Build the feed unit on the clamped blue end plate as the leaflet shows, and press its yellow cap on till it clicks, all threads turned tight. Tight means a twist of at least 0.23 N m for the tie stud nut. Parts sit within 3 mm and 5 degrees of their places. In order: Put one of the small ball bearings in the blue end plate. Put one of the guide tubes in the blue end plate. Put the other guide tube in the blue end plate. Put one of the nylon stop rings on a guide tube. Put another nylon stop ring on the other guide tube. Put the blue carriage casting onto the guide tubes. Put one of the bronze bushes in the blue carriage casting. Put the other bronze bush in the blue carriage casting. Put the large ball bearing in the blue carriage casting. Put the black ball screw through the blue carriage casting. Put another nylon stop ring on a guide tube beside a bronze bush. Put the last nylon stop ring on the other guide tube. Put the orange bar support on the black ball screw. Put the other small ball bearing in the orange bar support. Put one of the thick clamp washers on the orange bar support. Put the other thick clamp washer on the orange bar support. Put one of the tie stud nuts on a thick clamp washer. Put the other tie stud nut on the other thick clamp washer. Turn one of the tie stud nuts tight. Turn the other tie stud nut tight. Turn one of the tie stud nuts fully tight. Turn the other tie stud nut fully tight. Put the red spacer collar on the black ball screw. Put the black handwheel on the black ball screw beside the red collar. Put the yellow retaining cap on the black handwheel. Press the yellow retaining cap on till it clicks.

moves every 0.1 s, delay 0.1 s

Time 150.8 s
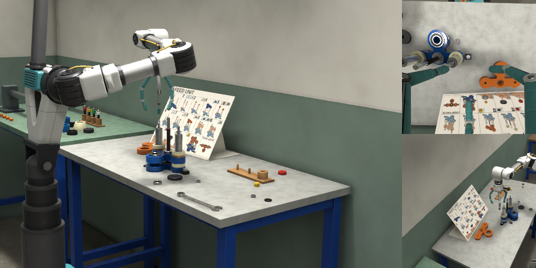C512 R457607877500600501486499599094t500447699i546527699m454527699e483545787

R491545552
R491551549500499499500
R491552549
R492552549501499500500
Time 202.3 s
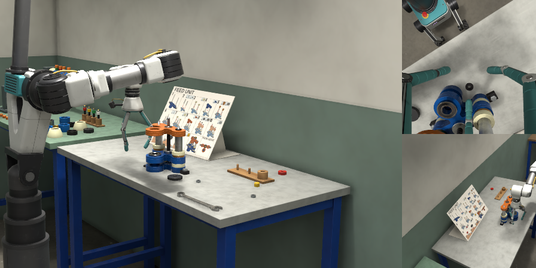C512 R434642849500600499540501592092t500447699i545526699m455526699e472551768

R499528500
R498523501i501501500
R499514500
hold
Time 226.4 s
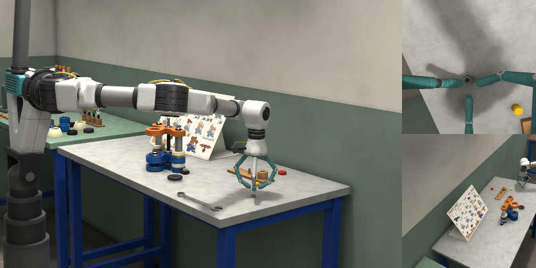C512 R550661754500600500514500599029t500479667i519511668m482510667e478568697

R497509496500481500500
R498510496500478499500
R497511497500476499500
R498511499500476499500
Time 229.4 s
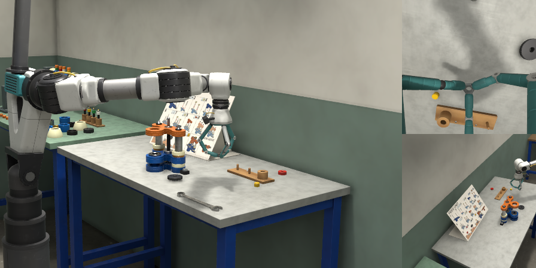C512 R519640790501600499469501595014t500486666i512507666m489506666e480558707

R458468550e502482534
R458468550
R458468550501501501500
R457469551
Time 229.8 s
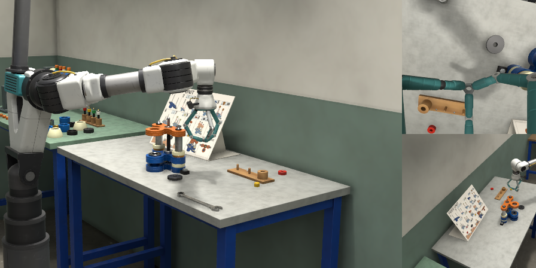C512 R505629807501600499470501595014t500486666i512507666m489506666e481552718

R458468550e497482542
R457470551e494481545
R457472551500501500500e492482548
R456475552e490486548
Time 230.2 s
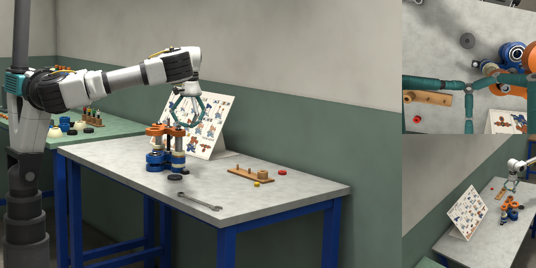C512 R493620821500600500471500596014t500486666i512507666m489506666e480546732

R455479553e488489550
R455485554e485489552
R454491555
R456502553
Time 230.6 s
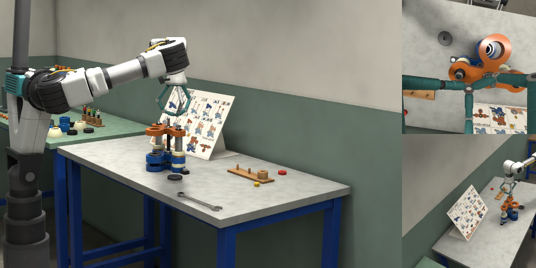C512 R477612841500600499471501596014t500486666i512507666m489506666e476541750

R459514548501501500500
R468521538
R477522526t500503498i497499499
R486516514
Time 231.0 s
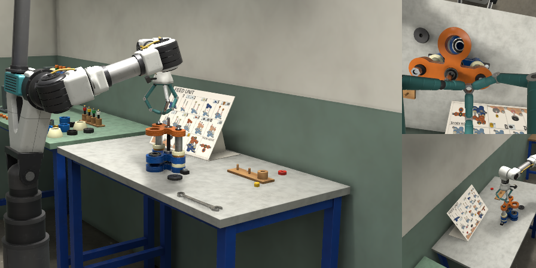C512 R463615858500600499472501596014t500486666i512507666m489506666e470542766

R493509506
hold
hold
hold
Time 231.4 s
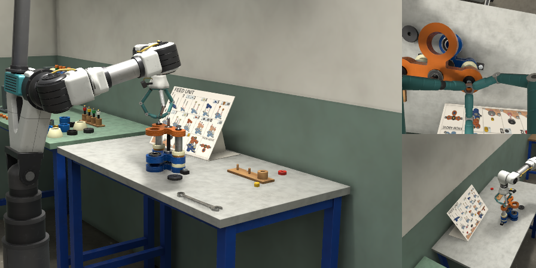C512 R460620861500600500472500596014t500487665i512507666m489507666e469544770

R498502500
R497506500e500501501
R497508500
R498508500
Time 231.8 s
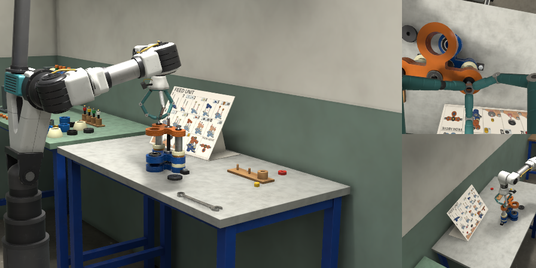C512 R460621861500600500472500596014t500487665i512507666m489507666e469545770

hold
hold
R498500500
R498500500
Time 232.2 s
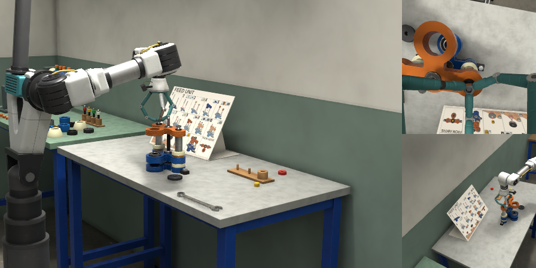C512 R460623861500600500472500596014t500487665i511507666m489507666e469545770

hold
hold
R498499500499512500500t500500501i499499500m502499500
R498499500499525500500
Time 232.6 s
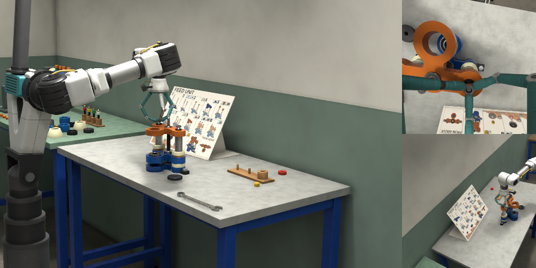C512 R460623861500600500472500596014t500487665i511507666m488507666e469545770

R498499500500543500500t500501500i499499499e497492501
R498499500500555499500
R498499500500564499500
R498499500500567500500i498499499m502498499
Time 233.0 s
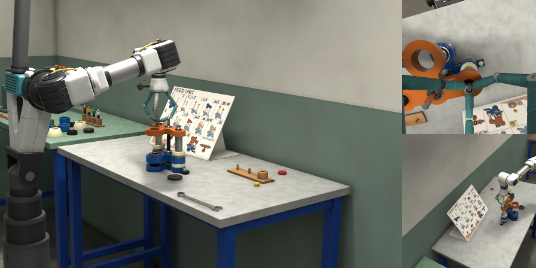C512 R460623861500600500512500599015t500486666i512507666m488507667e468543770

R499499500500568500500i497499499m503497498e495488501
R499499500500564500500t500502499
R498499500500546500500
R498499500500525500500
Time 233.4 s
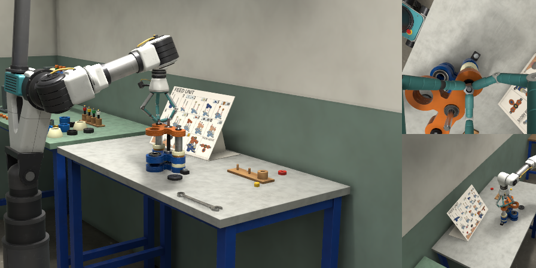C512 R460623861500600499583501556014t500487666i512507666m489507667e467539771

hold
Rt500501499i498500499m502498499
hold
hold
Ri499499500m501499500
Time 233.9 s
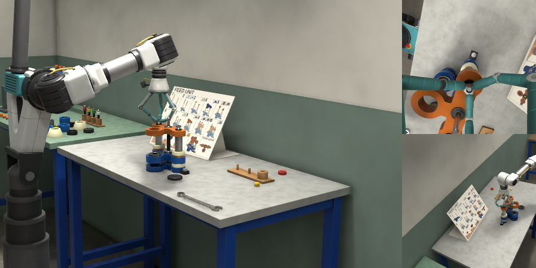C512 R460623861499600499589501545015t500487666i512507667m488508667e466538771

R499500500t500500501i500499500m501500500
R499499500t500499500i501500500m499500500
R499498500t500498500i501501500m498501500
R498491500t500497500i502502500m497501500
R498483500t500497500i502502500
R498474500i503501500m497501500
R499470500t500498501i502501500
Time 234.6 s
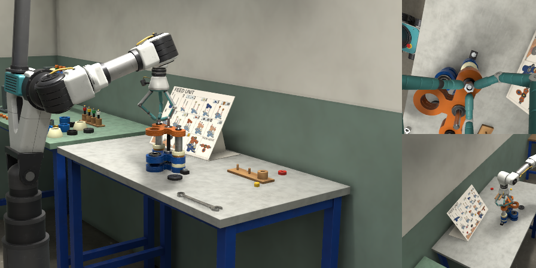C512 R459620861499600499589501545021t500483666i515509667m485509667e466537770

R499473500e495488499
R499480500
R498487500
R498494500t500499500
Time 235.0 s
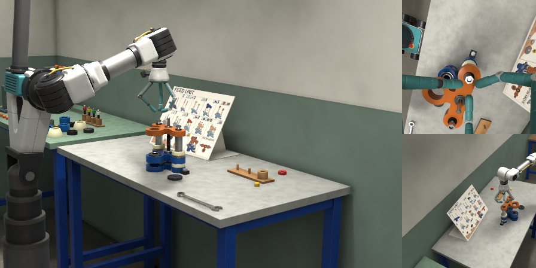C512 R460612861499600499589501545025t500482667i516510667m484510667e465533770

hold
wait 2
Rt500497504i503502504m497502504
Rt500480519i516509519m484509519
Rt500453531i540523531m460523531
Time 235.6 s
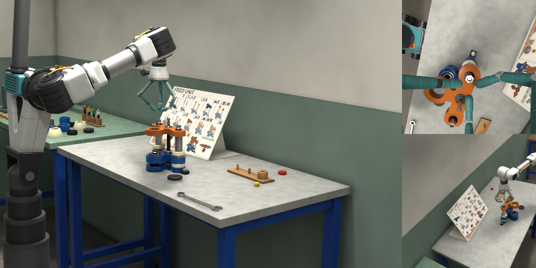C512 R460611861499600499589501545027t500480668i517510668m483510668e464532770

Rt500438525i550528526m451528526
Rt500451511i541524512m459524512
Rt500475501i527515501m473515501
Rt500490499
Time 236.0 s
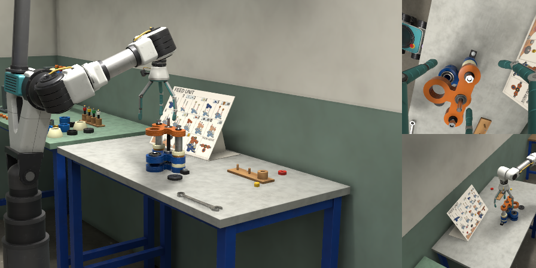C512 R460611861499600499589501545154t500413701i571541701m430541701e464532770

hold
Ri501501500
R499498500500496499500t500506500i495497500m505498500
R499497500500489499500t500512500i490494500m510495500
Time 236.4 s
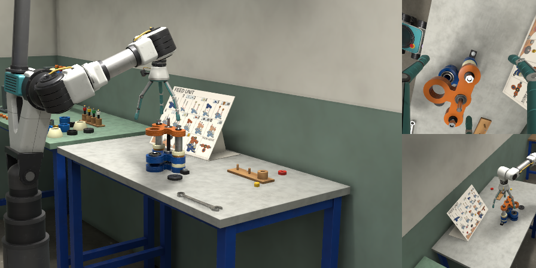C512 R460611861499600499589501545175t500403700i584548700m416548700e464532770

R498495500500477500500t500511500i490495500m509495500
R498493500500464500500t500511500i490495500m509495500
R499492500500453500500t500511500i490495500m509495500e504509500
R499491500500447500500t500511500i491494500m509495500e503508502
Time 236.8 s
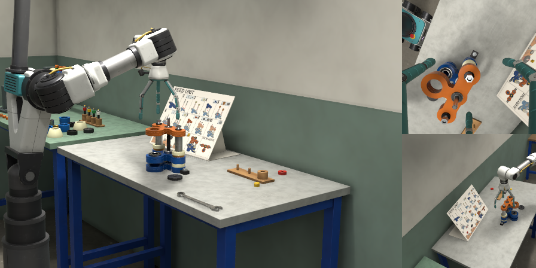C512 R459610861500600499581501558156t500416700i573542700m427542700e465534770

R498490500500444500500t500511500i491494500m509495500e503508501
R498490500500443500500t500511500i491494500m509495500e503508501
R499490501500443500500t500511500i490495500m509495500
R499490500500443500500t500511500i490495500m509494500
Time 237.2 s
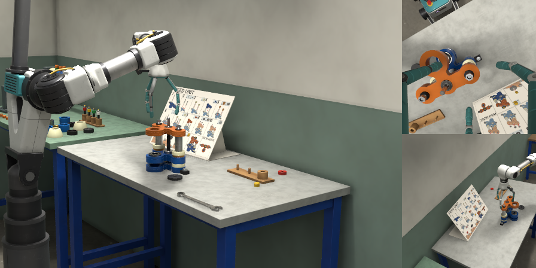C512 R460607861500600500526500597123t500433700i559534700m440535700e466536769

R498490501500443500500t500511500i490495500m509494500
R498490500500443499500t500511500i490494500m509494500e502507503
R499491500500443499500t500511500i490494500m510495500e502507502
R498491500500443499500t500512500i490494500m510494500e502507502
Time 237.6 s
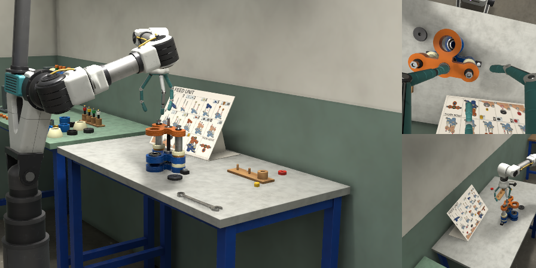C512 R460604861500600500461500592095t500448700i546527700m452528700e467539770

R498491500500443500500t500512500i490494500m510494500e502507503
R499493500499443500500t500512500i490494500m510494500e501508504
R499493500500443500500t500513500i489494500m511494500e502507503
R499495500500443500500t500513500i489494500m511494500
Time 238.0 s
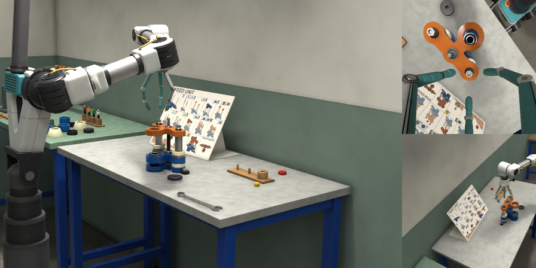C512 R460602861500600500413500549065t500463700i533519700m464520700e468541770

R498495500500443500500t500513500i489494500m511494500
R498496500500443499500t500506500i490494500m511493500e502510502
R498498500500443499500t500504500i495497500m505497500e501507503
R498501501500443499500i499499499m502499499
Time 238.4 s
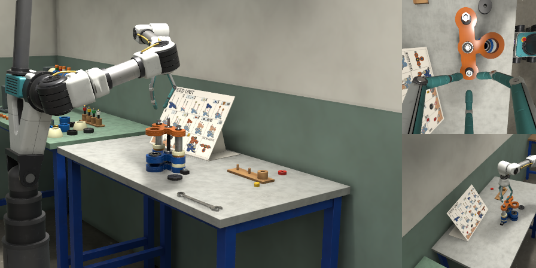C512 R460600861500600500401500485033t500479700i520512700m478512700e469544771

R499504500500443500500i499499500m503499500
R500505501500443500500
R499505500500443500500m502499500e502510502
R498505500500443500500
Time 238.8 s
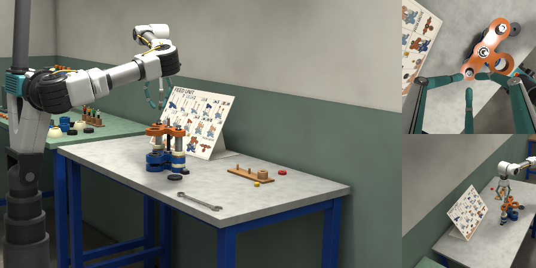C512 R460602861500600501431500428027t500481700i517510700m483510700e469548771

R499505500500446500500
R499506500500451500500
R499505500500460500500
R499503500500471499500
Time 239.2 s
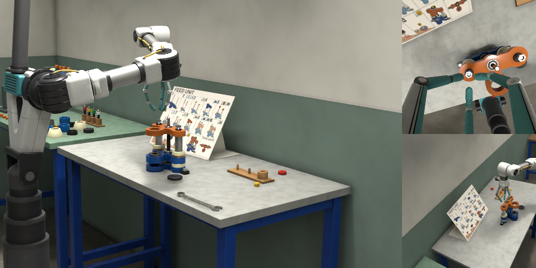C512 R460603861499600500487500401026t500481700i517510700m483510700e470551772

R498501500500482499500
R498500500500491500500
R498500500500496500500
hold
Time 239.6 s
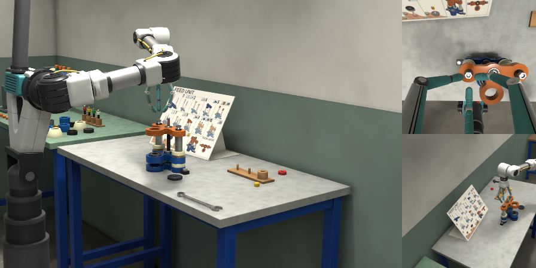C512 R460605861500600500514500401026t500481700i517510700m483510700e470553772

hold
hold
R499506501
R499513501e502506498
R499521500e503509498
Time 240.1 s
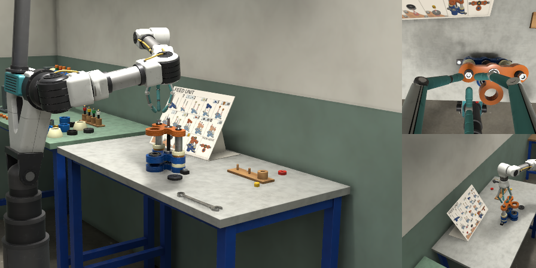C512 R460605861500600500515501401026t500481700i517510700m483510700e470553772

R499524500
R498521500
R498516500
hold
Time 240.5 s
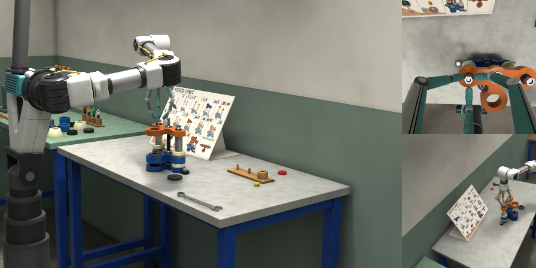C512 R460613861499600500515500401026t500481700i517510700m483510700e471556771

hold
hold
hold
R499499500500501500500t500506500i495497500m505497500
R499499500500502500500m509495500
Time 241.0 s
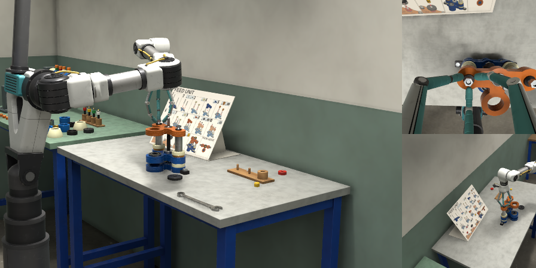C512 R460615861500600500515500401026t500481700i517509700m483510700e471557771

R498499500500508500500t500506500i495497500m504497500
R498499500500518500500t500501500i495497500m500500499
R499499501500537500500t500506498i494497498m507496497
R499499500500555500500t500511496i489494495m513492495e500495498
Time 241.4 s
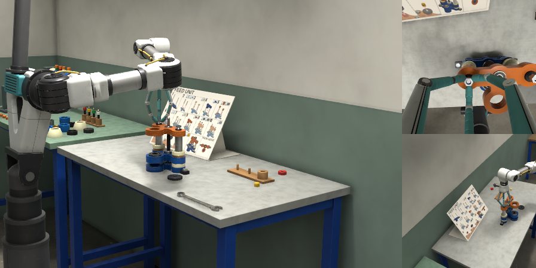C512 R460615861499600500503500400015t500486700i511506700m487508700e472557771

R498499500500568500500t500511496i489494495m513491495
R498499500500574500500
R499499500500576500500t500509497e499493500
R499499500500576500500t500510496i487494494m513489494
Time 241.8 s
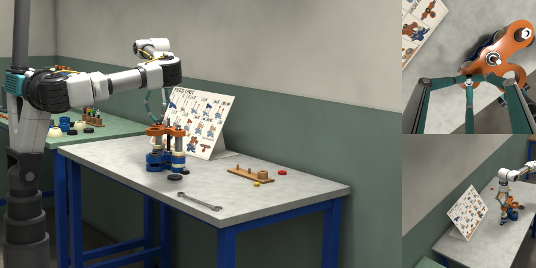C512 R460615861500600501433500426012t500488699i511505699m489508699e471556770

R499499501500576500500t500511496i485493494m515488494
R499499501500576500500t500512496i483492493m517487493e498492502
R499499501500576500500t500512496
R499499501500576500500m516487493
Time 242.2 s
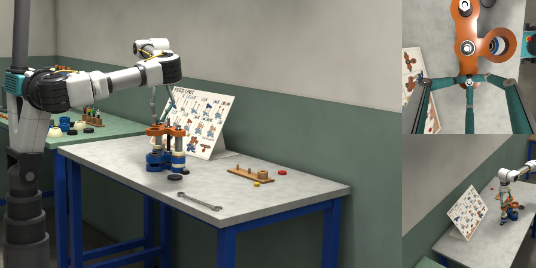C512 R460615861500600501400500504012t500489699i511506699m489508699e471554770

R499499501500577500500e498491500
R499499501500577500500
R499499501500576500500
R500499501500576500500i482493493m515487493e497490502
